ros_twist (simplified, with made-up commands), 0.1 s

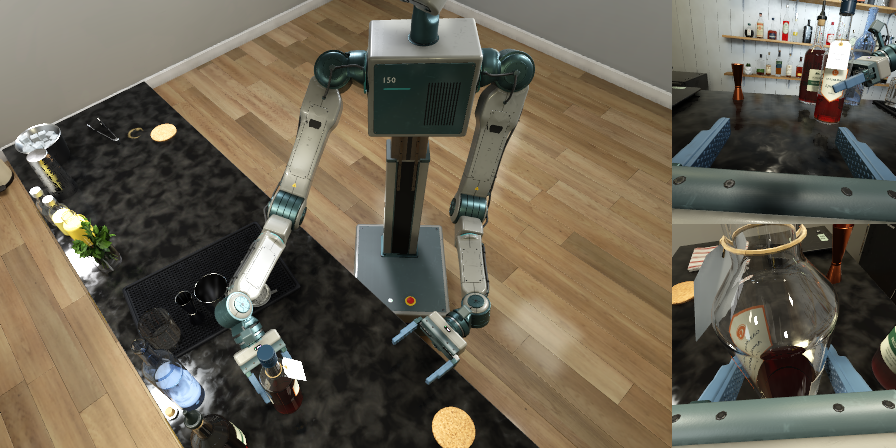R 856 -332 105, 66 56 -50, 64 -76 -1, 76. L 776 -25 99, 64 -77 0, -77 -64 0, 110. Camera 1189 -121 1168, -60 -9 -79, -6 100 -6

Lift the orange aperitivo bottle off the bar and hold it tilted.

right_twist: {linear: {x: -0.007, y: 0.106, z: 0.055}, angular: {x: -0.03, y: -0.06, z: 0.09}}
right_gripper: {position: 0.066}
left_twist: {linear: {x: 0.000, y: 0.000, z: 0.000}, angular: {x: 0.00, y: 0.00, z: 0.00}}
left_gripper: {position: 0.110}
